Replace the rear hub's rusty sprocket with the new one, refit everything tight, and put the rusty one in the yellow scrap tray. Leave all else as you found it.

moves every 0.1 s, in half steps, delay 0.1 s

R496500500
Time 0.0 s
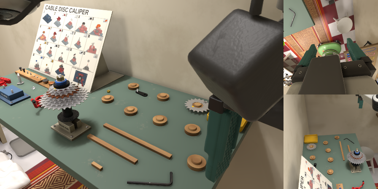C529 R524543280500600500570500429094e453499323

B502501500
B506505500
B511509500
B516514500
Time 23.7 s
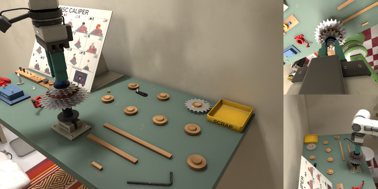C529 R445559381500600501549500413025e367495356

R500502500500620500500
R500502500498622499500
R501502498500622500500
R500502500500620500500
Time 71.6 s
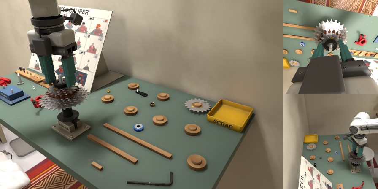C529 R445563382500600500405500530049e371472367

R500502500500530500460
hold
R500502500500502500460
R500502500500500500490
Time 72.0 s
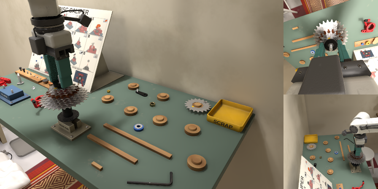C529 R445563381500600500425500566040e371471367

R500502500500498500490
R500502500500498500490
hold
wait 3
R498502499500454500500
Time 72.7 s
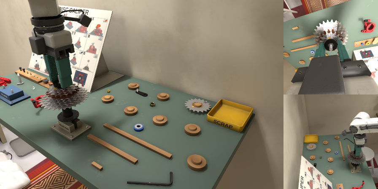C529 R445563381500600500425500566039e371471367

R498502499500406500500
R500502500500382500500
R500502500500380500500
R500502500501380498500
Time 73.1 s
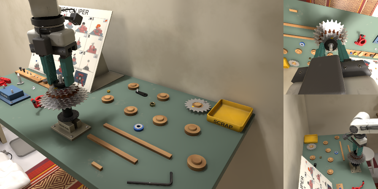C529 R445563381499600500402499518039e370476365

R500502500501380498500
R500502500500380500500
R500502500501380498500
R500502500501382498500
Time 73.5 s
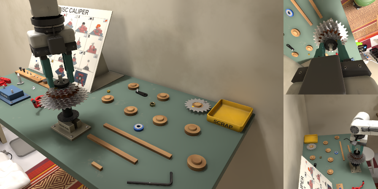C529 R445563381500600500416500446039e368485361

R500502500500382500500
R500502500500380500500
R500502500500380500500
R500502500500380500500
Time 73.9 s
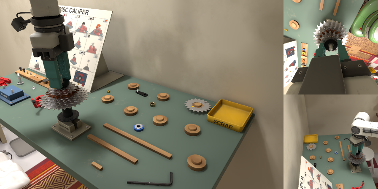C529 R445563381500600500496500400039e367495357

R500502500500380500500
R500502500500380500500
R500502500500380500500
R500502500500382500500
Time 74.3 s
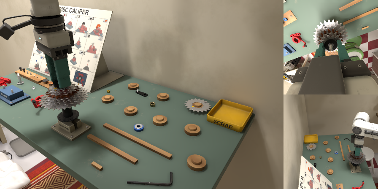C529 R445563381500600500573500432039e368506351

R499502502502382501500e519552471
R499502502502380501500
R499502502500380500500
R500502500500380500500e529558471
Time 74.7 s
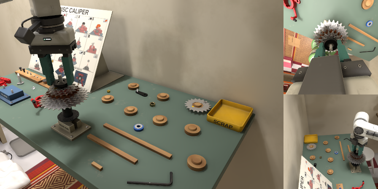C529 R445563381500600500600500510039e372518345

R500504500500382500500
R500502500502386501500e532548476
R500502500500392500500e521528485
R500500500500426500500e505506498
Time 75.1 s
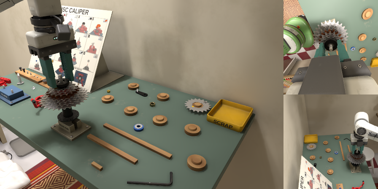C529 R445563381500600500566500575039e379530339

R500498500500468500500
R500498500e494488510
hold
hold
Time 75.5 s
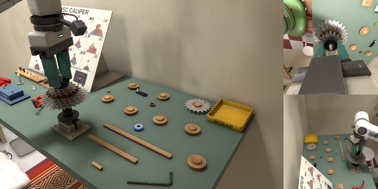C529 R445562382500600500529500596039e379530338

hold
hold
R500490500e495488511
R500476500e489476521
R500464500e483462530
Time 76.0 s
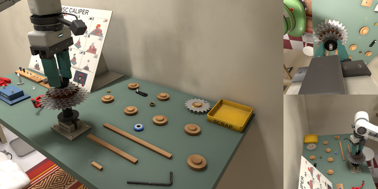C529 R445561381500600500529500596039e379529339

R502460501e482452538
R514466514500504500500e489446552
R529480529500508500500e502444564
R546502550500512500500e514434580
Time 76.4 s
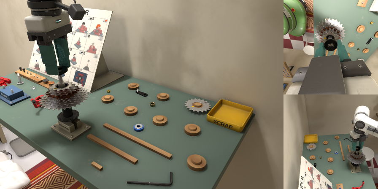C529 R446553383500600500530500595039e376520347

R560522564500516500500e527422591
R569538574500518500500e545436590
R570548577501518498500e561472571
R569558574501518498500e571502553
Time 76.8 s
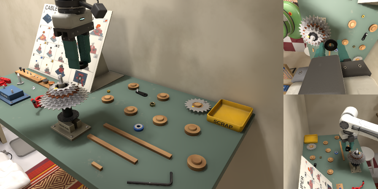C529 R458556395499600499540501592039e382506365

R568566572501518498500e574512542
R563576567503518499500e575520533
R557584561503518499500e574534520
R546594550503520499500e569538511
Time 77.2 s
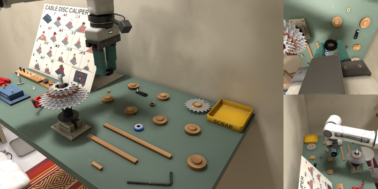C529 R472569410500600499551501586039e397508375

R538600540500518500500e560534506
R522594526500514500500e545528501
R510580513502512501500
R503560503
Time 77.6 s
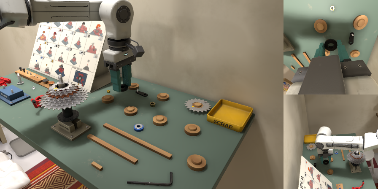C529 R480588419500600499561501579039e411515377

R502544501501502498518
R500524500
R498510499500500500500
hold
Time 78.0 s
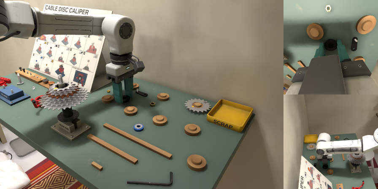C529 R480597419500600500563500577039e413519375

hold
hold
hold
hold
R500488500
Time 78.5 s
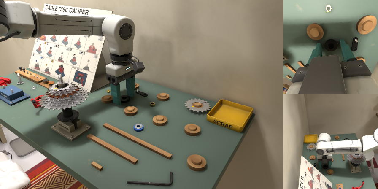C529 R480597419500600500563500577057e413519375

R501470498500500500529
R497444497500504500500
R491426490500510500500e469464511
R481410479500518500500e453456509
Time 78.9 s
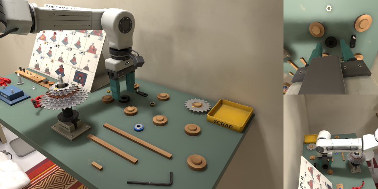C529 R480593419500600500564500577057e411517376

R469404465500522500500e443454502
R456408454500524500500e434460492
R448416444498526499500e429462483
R440428436497526501500e425462477
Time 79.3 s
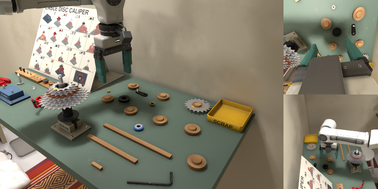C529 R474571412500600501575499567086e400508376

R436436430499526502500
R431446426499526502500
R430454423498526499500
R428468422498526499500e424478442
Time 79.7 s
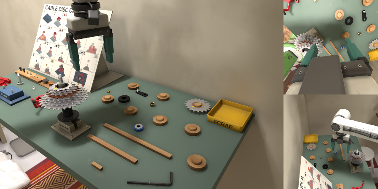C529 R461557398500600501586500552086e384501369

R431482426497524501500e428478440
R447506441497520501500
R464528461500514500500
R482554480500508500500
